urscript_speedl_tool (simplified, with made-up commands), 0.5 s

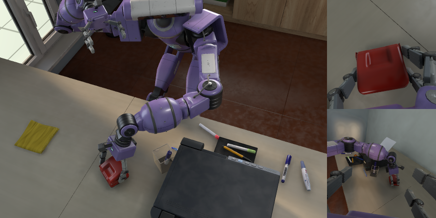R -279 831 1023, 44 27 -86, -88 -4 -47, 128. L -280 1162 624, -34 91 -23, -56 0 83, 104. Camera 1211, -5 78 62, 100 7 0

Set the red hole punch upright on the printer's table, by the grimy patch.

right: speedl(in_tool([0.000, 0.000, 0.000, 0.00, 0.00, 0.00]), a=5)
right: rq_move(0)
left: speedl(in_tool([-0.004, -0.001, 0.014, 0.01, 0.00, -0.01]), a=5)
left: rq_move(68)
